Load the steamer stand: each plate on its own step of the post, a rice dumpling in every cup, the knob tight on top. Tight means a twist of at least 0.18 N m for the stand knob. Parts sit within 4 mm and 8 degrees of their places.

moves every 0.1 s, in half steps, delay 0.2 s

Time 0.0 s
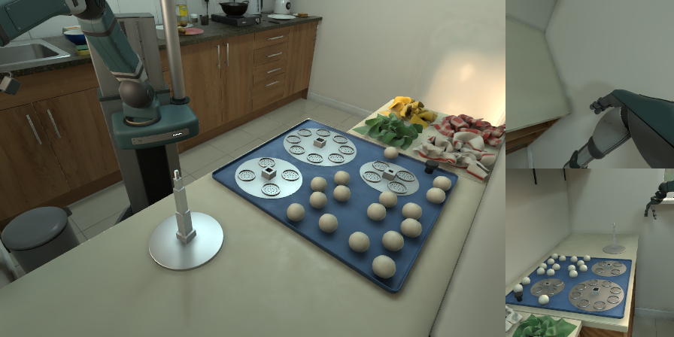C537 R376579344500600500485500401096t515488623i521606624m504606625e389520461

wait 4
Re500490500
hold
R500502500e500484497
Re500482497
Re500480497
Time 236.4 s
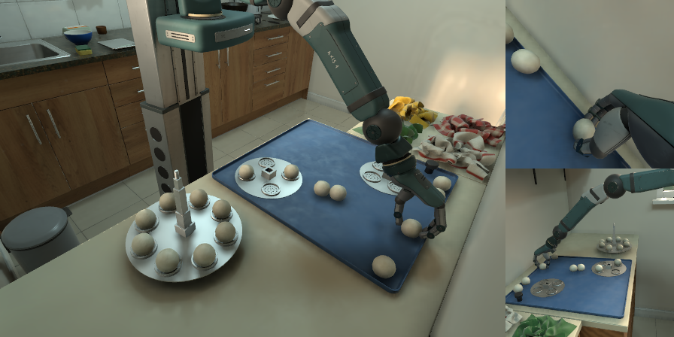C537 R589614361500599487576491436036t515521624i522573625m504572625e517512436

R491450508t500503500i500497500
R478444518
R455460536
R431484555500502500500
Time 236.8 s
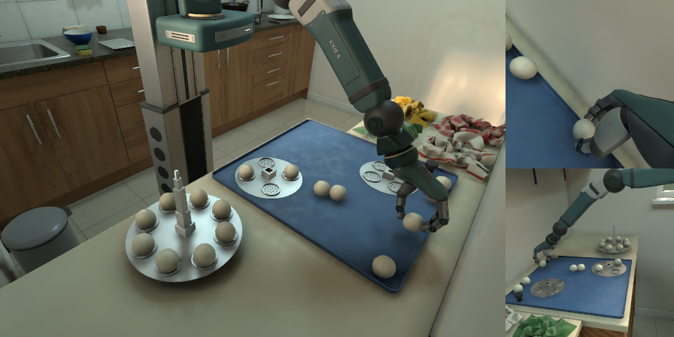C537 R588606362500599486576491436035t515521624i521572625m504571625e517499436

R421494565
R418498568501502501500t500505499m500498500
R417500569501504501500
R418500568
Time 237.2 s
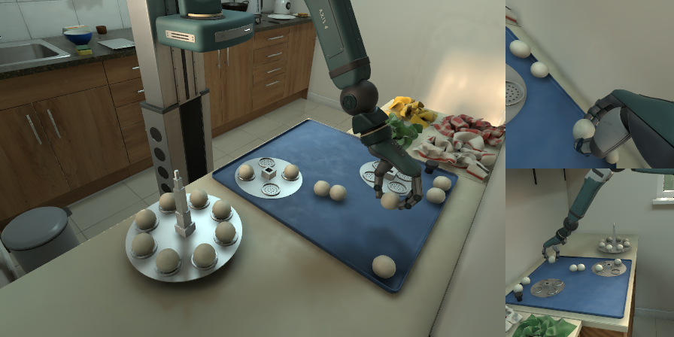C537 R573603375500599486575490435035t515521624i521571626m504570625e513481438

R417500566501504501500
R417500566501504501500
R415500568501504501500
R415500568501504501500
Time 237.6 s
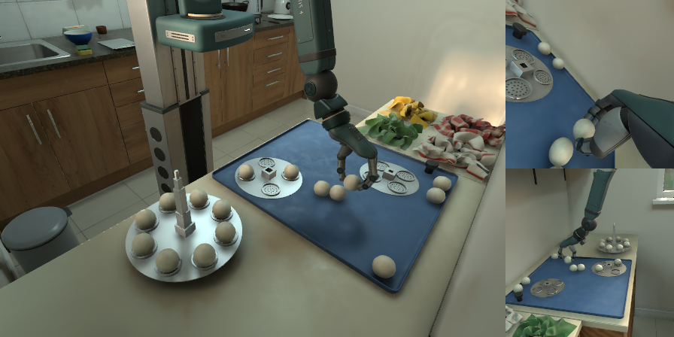C537 R555602390500599486573490433034t515522624i521571626m504570625e509470440

R417500566501504501500
R417500566501506501500
R420500566501506501500
R418500568501506501500
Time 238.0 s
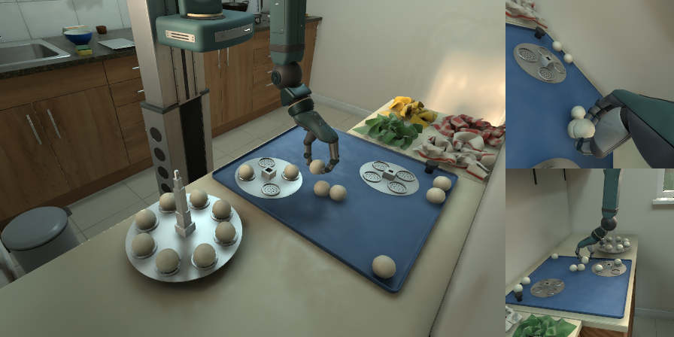C537 R537602405499599486571491430034t515522624i521571626m504570625e505465440

R417500566501508501500
R421504562500508500500
R436518551500506500500
R455532536501504501500t500503500i499497499m500497499
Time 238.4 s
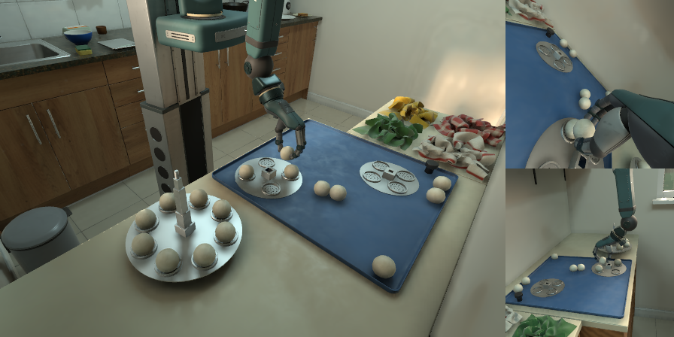C537 R519602420499599486567491427033t515522624i521571626m504570625e502464438

R475538517501502501500
R491536505
R497522500
hold
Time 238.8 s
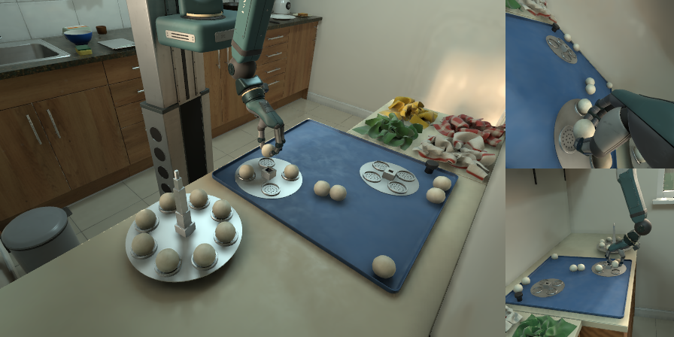C537 R511608426498599487565491425033t515522624i521570625m504569625e503474433

hold
hold
R500506500
R500512500
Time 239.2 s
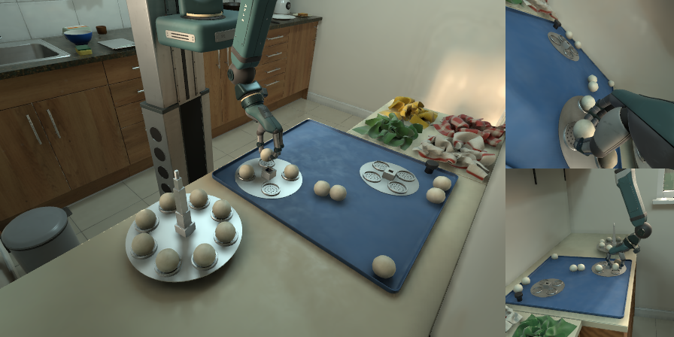C537 R511610426498599487565491425033t515522624i521570625m504569625e503475433

R500514500
R500514500i500499500m500499500
R500510500t500501500m500499500
Rt500499500i500501500m500501500
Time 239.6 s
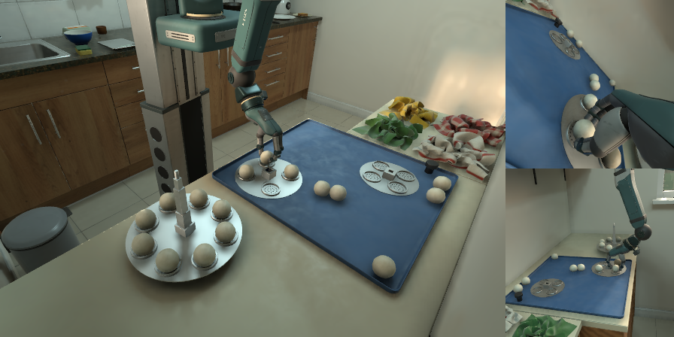C537 R511613426498599487565491425033t515522624i521570625m504569625e504478432

Rt500496500i500503500m500503500
Rt500495500i500506500m500506500
R500500500t500493500i500507500m500508500
Rt500496500
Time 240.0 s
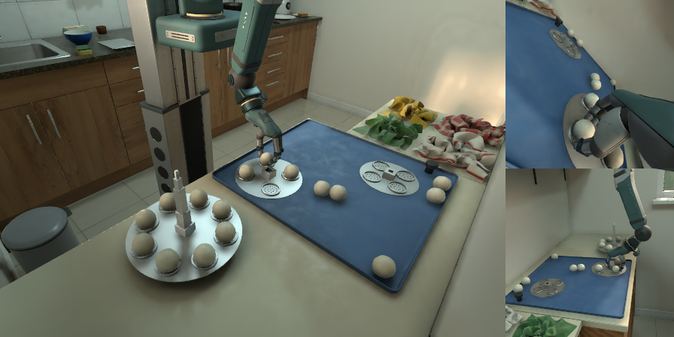C537 R511614426498599487565491425039t515519625i521573625m504572625e504479432

Rm500504500
Rt500505500i500498500m500498500
R500488500i500498500m500499500
R499474501t500502500i500499500
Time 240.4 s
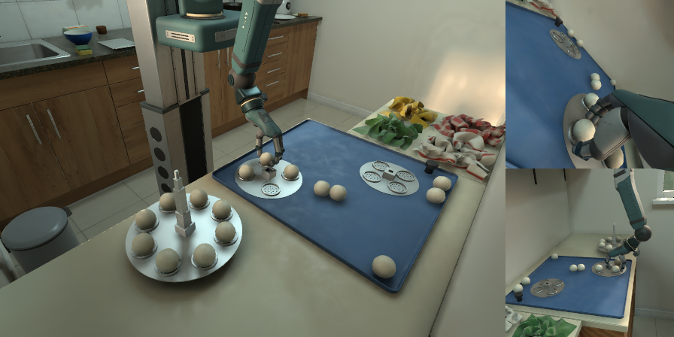C537 R511614426498599487565491425047t515516625i521578625m504578625e504479432

R500466492498496504500t500503500i500499500m500499500
R502468476498490513500t500501500
R505480455498486518500t500503499
R507494439496484520500t500500499m500499500
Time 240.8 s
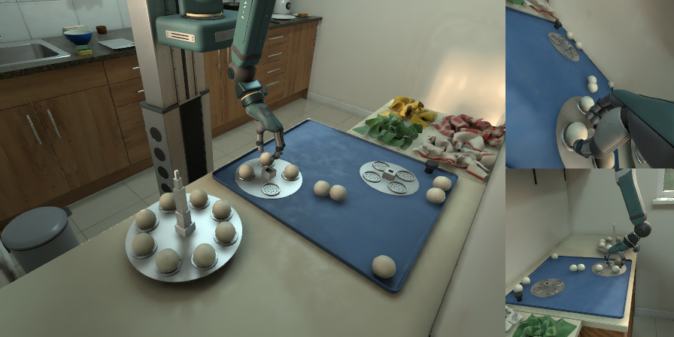C537 R511607424494599486568493427041t515520625i521576625m504576625e502470434

R506504442497488514500t500502500i500499500
R503508456498496507500t500503500i500498500
R501506475500500503500
Rt500498500m500499500
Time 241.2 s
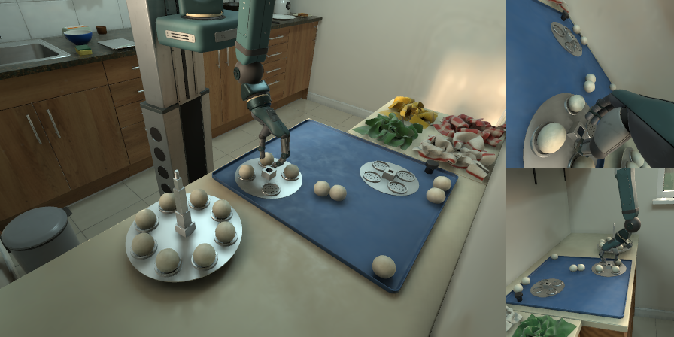C537 R512608412485597483574500433038t515522624i521575625m504575625e498467434

hold
R500500500
hold
R500506500
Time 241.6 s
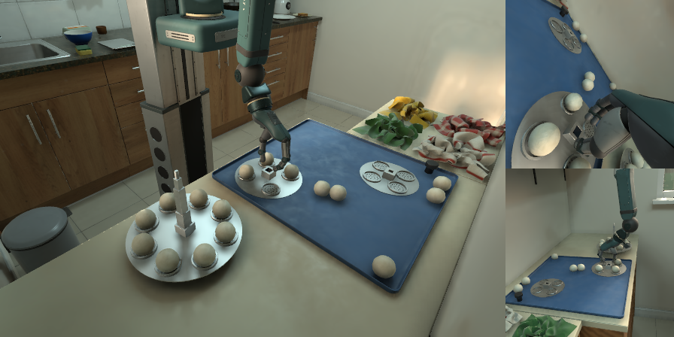C537 R512608411484597483574500433038t515521624i521574625m504574625e498468434

R500514500
R500524500
R500532500t500502500i501498500m500498500
R500530500t500504500i501496500m500495500
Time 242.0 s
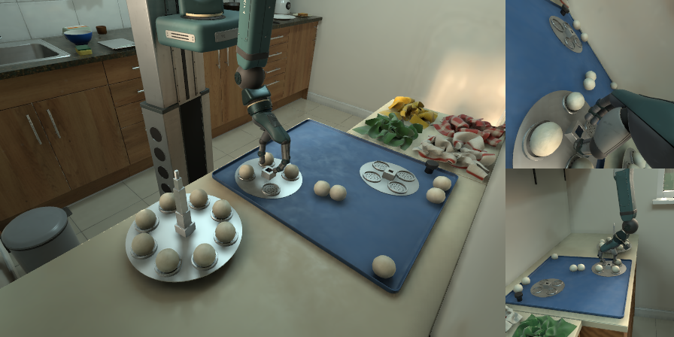C537 R512611411484597483574500433039t515520624i521574625m504574625e499471432

R500524500
R500514500t500504500i500496500m500495500
Rt500503500i500496500m500495500
Rt499500500
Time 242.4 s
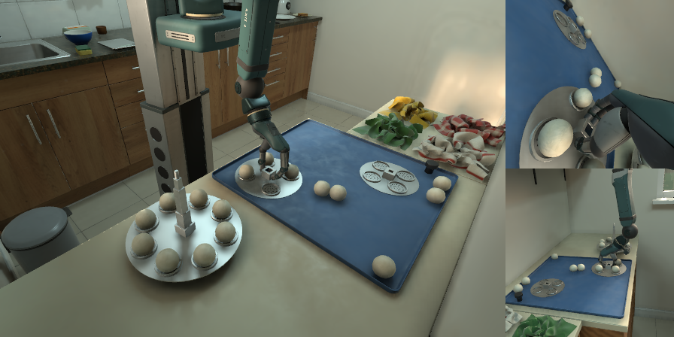C537 R512616411484597483574500433031t515524624i521570625m504569625e500476430

Rt500498500i500496500m500495500
Ri500495500m500501500
Rm500501500
Ri500495500
Ri500494500
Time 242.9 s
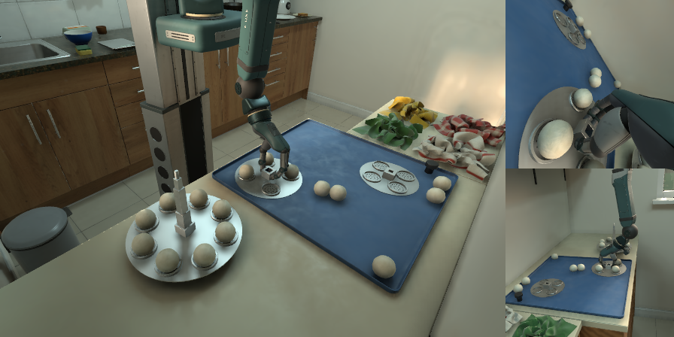C537 R512616411485597482574500433030t515522624i521566626m504567625e500476430

Rt500503500i500498500m500499500
Rt501510498i500494498m500496499
Rt501517496i500489496m500494498
Rt501519495i499486495m500494497
R497500500503502500500t501519495m500493497
R497498500504508496500
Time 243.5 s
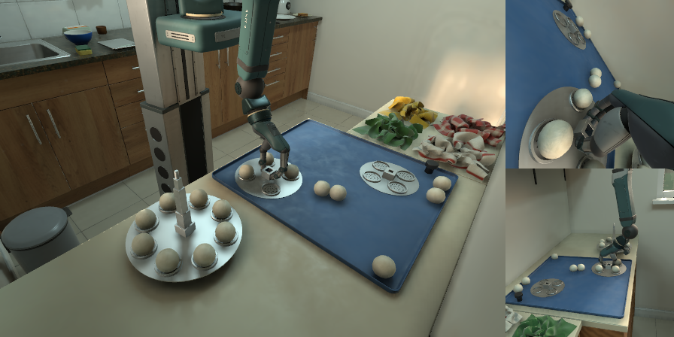C537 R512616411485597482574499433025t515525624i521565625m504566625e500476430

R496496498507516493500t502518495m501494498
R496496498510520490500t502513497i500490497m501495499
R497496497510524488500t502515497i500489497
R499496496512526486500t502518496i500488497m500494499
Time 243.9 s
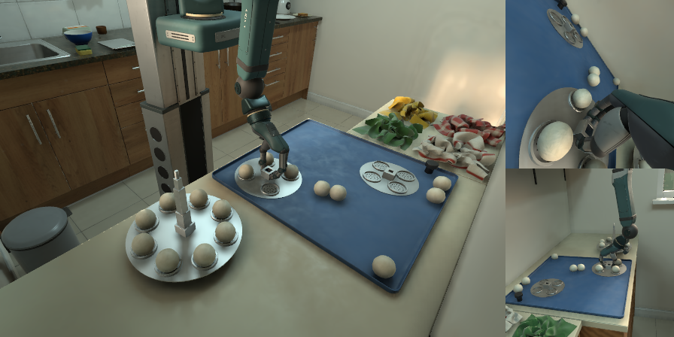C537 R512616411487598488568500427025t515525624i521564625m504565625e499475430

R497496497512524486500t502519495i499487496m500494498
R497496497509524486500
R497498497508526485500
R497498500508526485500t503519495
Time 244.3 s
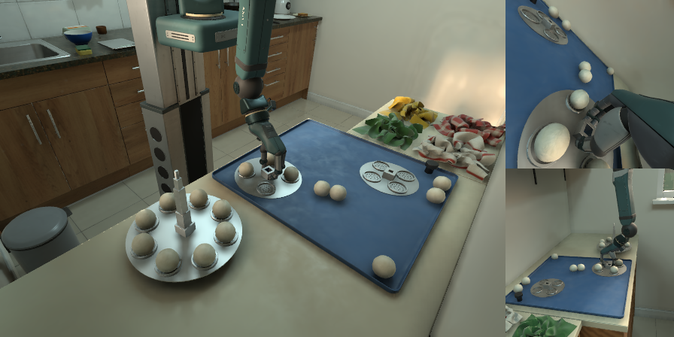C537 R511615411496600498554500416025t514525624i521564625m504565625e497475430

R497498500508524485500
R497498500508524485500
R497498500506526483500
R496498501505526482500
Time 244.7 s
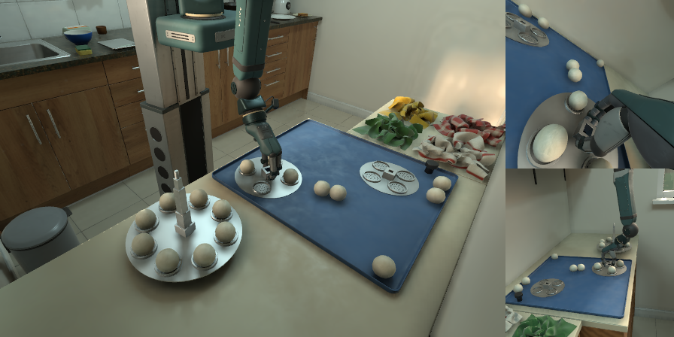C537 R511615411508600503537500407025t514525624i520564625m504565625e496475429

R496498501503524483500
R497498500503524483500
R497498500502524482500
R496498501502524482500
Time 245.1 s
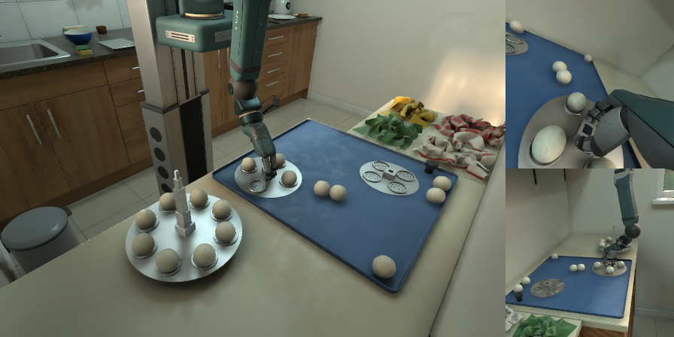C537 R511615411522598504519500402025t514525624i520564625m504565625e495477427

R496500501501524480500t503517496i500489497
R496500501501522480500t503519495i500488496
R497498503499522479500
R496498504499522479500
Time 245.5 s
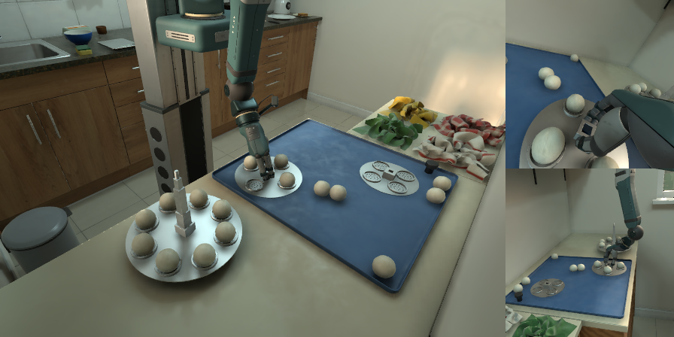C537 R511615410536593500501500400025t515525624i520564625m504565625e495481426

R496500504499520479500
R497500503498514483500
R499500501498510489500
R500502500499506493500
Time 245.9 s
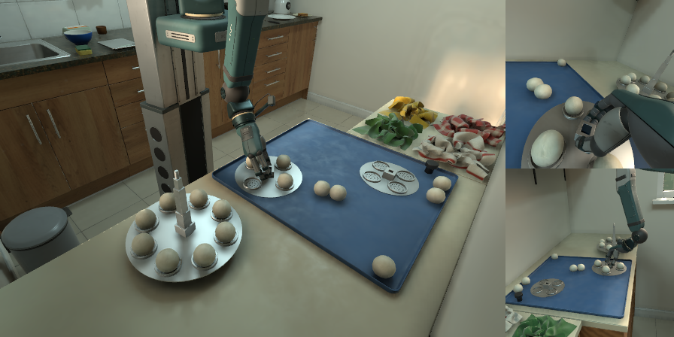C537 R510615411550586493486500401025t514524624i521564625m504565625e494486424

R500504500t504518495i500489496
Rt502508499i500495499m500497500
Rt500499500i500501500m500501500
Rt500498500i500503500m500503500
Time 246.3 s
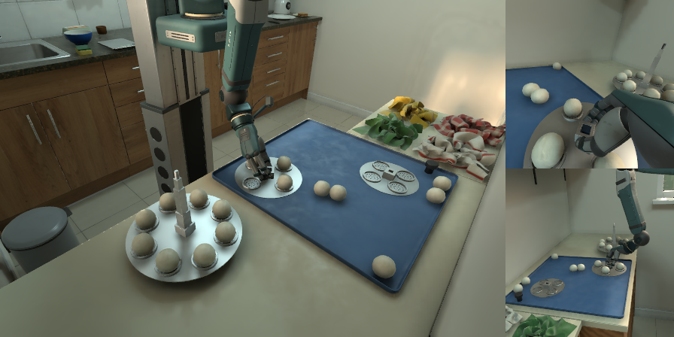C537 R510615410553584490482500402025t514524624i521563625m504565624e494488424

Rt500496500i500505500m500505500
hold
Rm500503500
Rt500499500m500503501
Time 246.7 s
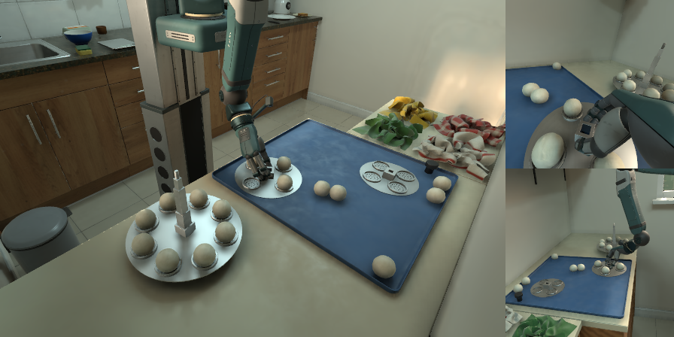C537 R510615411553584490482500402033t514520625i521568625m504569624e495487424

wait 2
R501502501500498503500m500502500
R501502501501496504500t502507500i500494500m500497501
R501502501501494507500
R501502501501494507500i500494500
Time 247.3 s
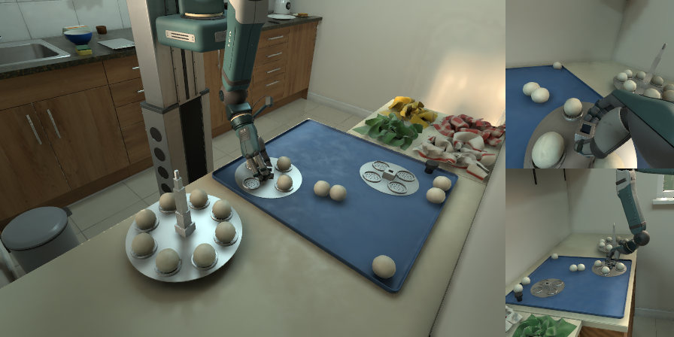C537 R510615411552585491484500401034t514520625i521568626m505571625e495487424

R501502501t501501500i500499500m499495500
Rm499494500
hold
Rt500507499i500494499m500499500
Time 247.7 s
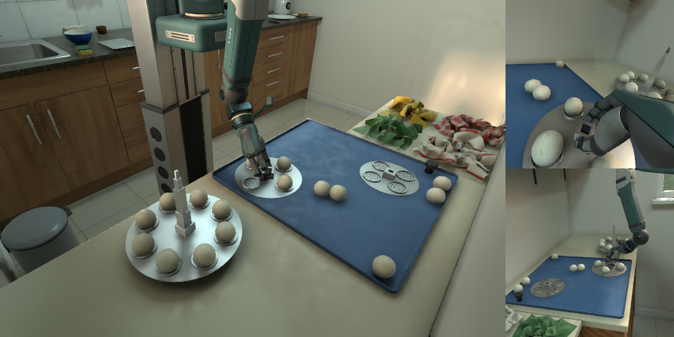C537 R510615411549587492486499401028t515523625i521566626m504566626e494486424

Rt501515497i500489497m500497498
Rt502522494i499485495m500495497
Rt502522494i499485495m500494498
Rm500494498
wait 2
R501496501
R501486501
R500470500
R500456500
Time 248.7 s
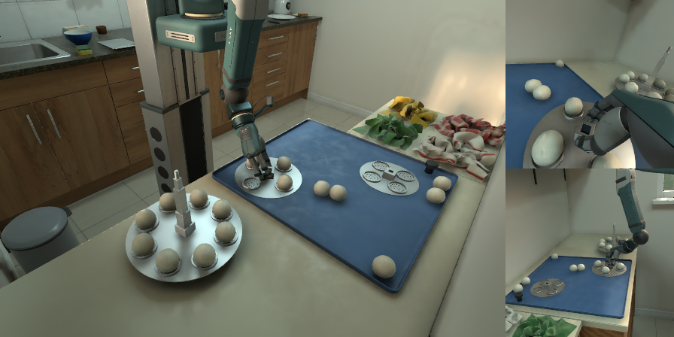C537 R510615411549587493486500401025t514525625i521564626m504566625e494484424

R497444497
R497434491500502500500
R495424483500504500500
R491418476500506500500
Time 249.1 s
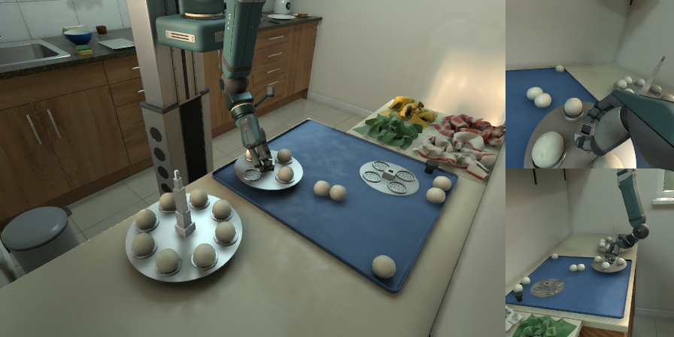C537 R510604410549587493486500401025t514525625i521564626m504566625e492472428

R488412473500506500500
R487410471501508499500
R487412471501508499500
R486414470499506499500
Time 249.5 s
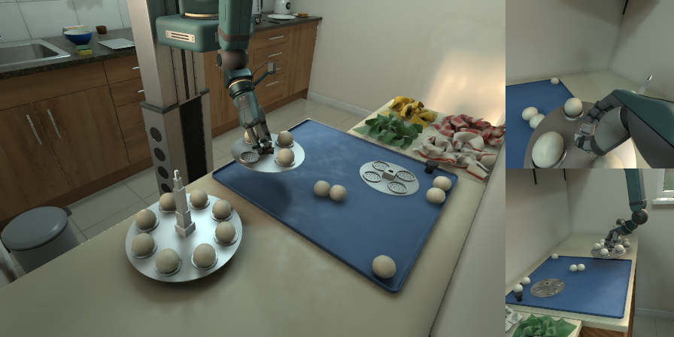C537 R508586405549587491482500402025t514525625i521564626m504566625e484452439

R483420464499508499500
R478430455500510500500
R468450442500512500500
R459470432500516500500t504521494
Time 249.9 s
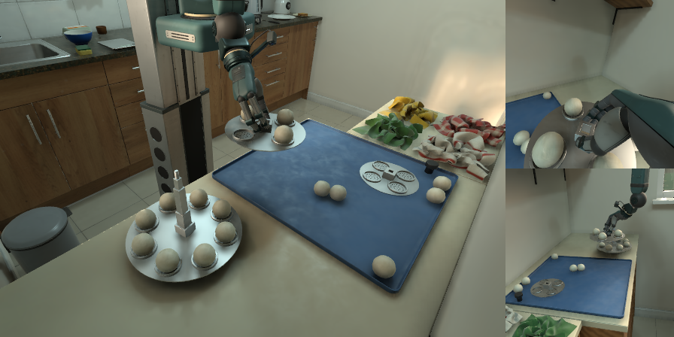C537 R504568397549586488475500403025t514525625i521564626m504566625e475438452

R449482424500516500500
R442492426500516500500
R439500428500518500500
R436500431497516500500
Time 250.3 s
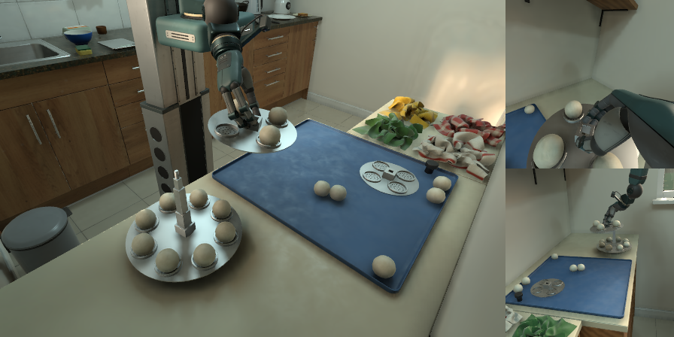C537 R495562382547586482465500406025t514525625i521564626m504566625e469437450

R430498434499516501500
R427498436500516500500
R426498443500516500500
R426498449500516500500
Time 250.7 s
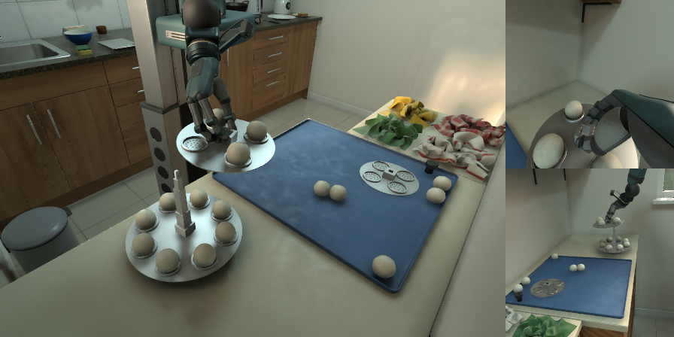C537 R482563367545586477453500412025t514525625i521564626m504566625e464441445

R435504459499514501500
R446510471497510500500
R462512483500508500500
R478510491500504500500
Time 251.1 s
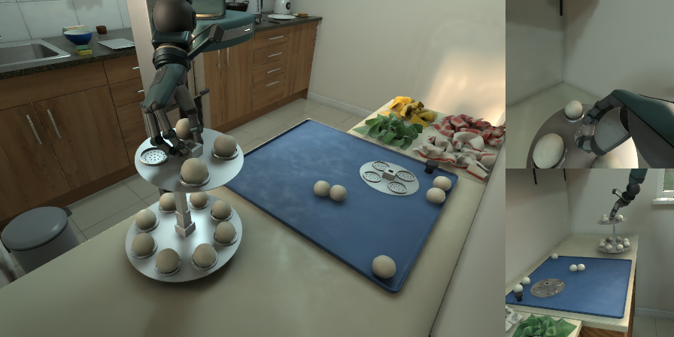C537 R467564356542586472444500417025t514525625i521564626m504566625e458444441

R489504497
hold
R499498501
hold
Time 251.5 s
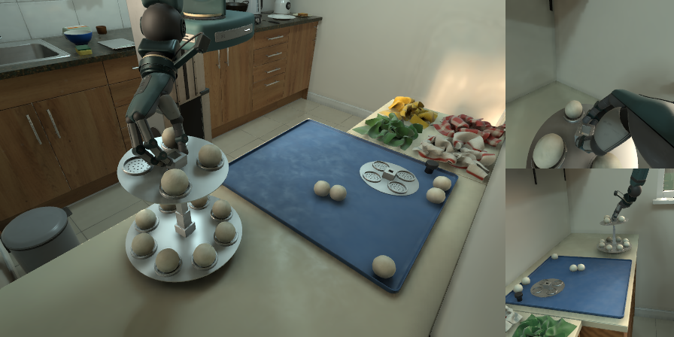C537 R463566354541586471442500419025t514525625i521564626m504566625e457446439

Rt505521494i499485495
hold
hold
hold
hold
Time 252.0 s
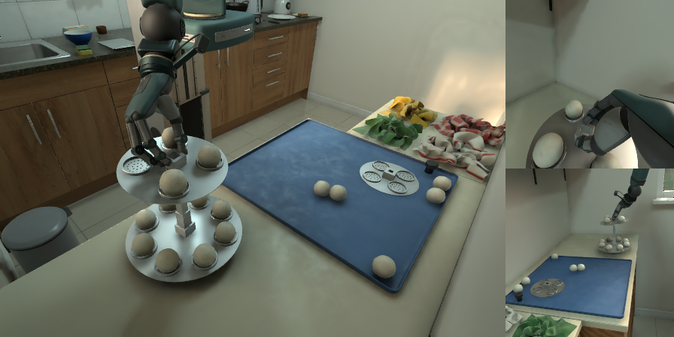C537 R463566354541586471442500419025t515525625i521564626m504566625e457446439

R501500501497500500500
R501504501496498501500
R501508501494498503500
R503510500493498501500
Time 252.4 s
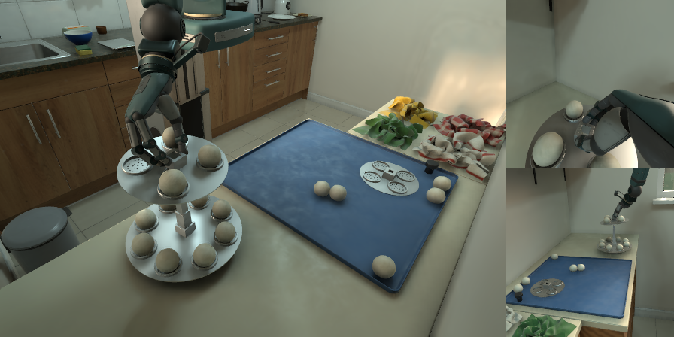C537 R463566354541586470442499419025t516525625i521564626m504566625e457446438

R503514500
R501518501
R499522501
R499522501
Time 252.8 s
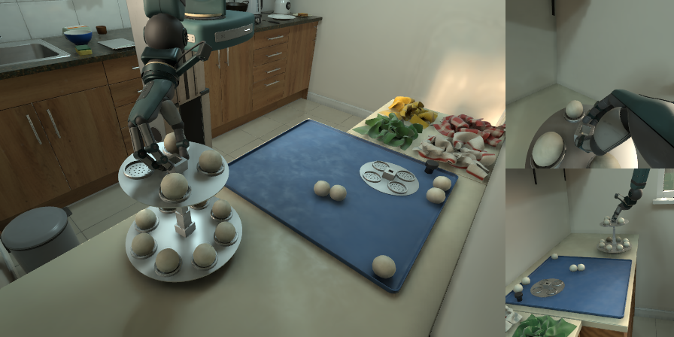C537 R464569354540585467443495418025t516525625i521564626m504566625e457449436

R500524500
R500524500
R501518501
R500512503t502521494
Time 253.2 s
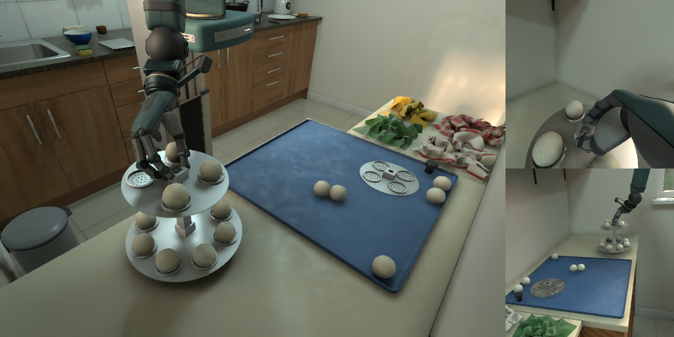C537 R463575354540585467443495418025t516525625i521564626m504566625e457453432

hold
hold
R500498500
hold
